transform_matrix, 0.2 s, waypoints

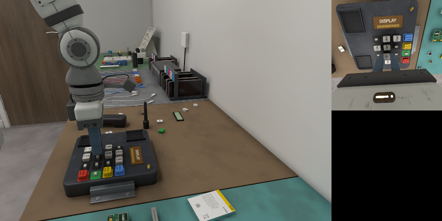R 403 -62 67, 1 0 -100, -20 -98 0, 19. Base. Camera 369 -506 339, 39 83 -40, 90 -43 0
matrix: 0.980 -0.196 0.007 0.403 -0.196 -0.981 -0.002 -0.062 0.007 0.000 -1.000 0.067; gripper: 0.019
base: 0.000 0.000 0.000

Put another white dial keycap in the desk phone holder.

matrix: 0.972 -0.234 0.006 0.400 -0.234 -0.972 -0.002 -0.062 0.007 0.000 -1.000 0.065; gripper: 0.014
